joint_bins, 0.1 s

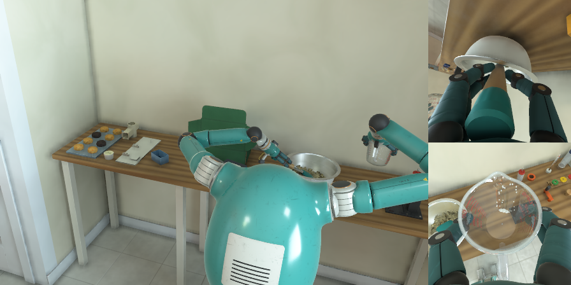R joints 100 105 -48 127 -99 86 -25, 484 -365 321, 68 -19 -71, -27 -96 0, 94, tips 0 -56 146, 12 57 147, -12 54 147. L joints 84 61 -53 119 -107 55 124, 511 16 147, 38 -62 -69, 73 65 -19, 16, tips 0 17 145, 12 -16 147, -12 -17 147. Torso joints 433. Base. Camera -1079 -153 1027, 85 28 -45, 33 -94 3

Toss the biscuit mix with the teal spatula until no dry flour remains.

128 128 128 128 128 128 128 160 128 128 128 128 128 128 128 128 128 128 128 128 128 128 128 128 48 128 132 128 128 124 128 128 124 128 128 128 128 128
